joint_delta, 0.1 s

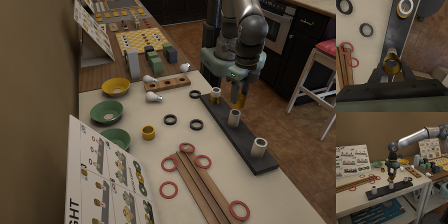R joints 44 33 25 84 -14 66 -37, 550 -263 971, 1 1 -100, -34 94 0, 46. Torso joints 455. Base. Camera 1051 -658 1424, -73 21 -65, 30 95 -3

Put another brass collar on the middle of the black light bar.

R499505498506498489502490
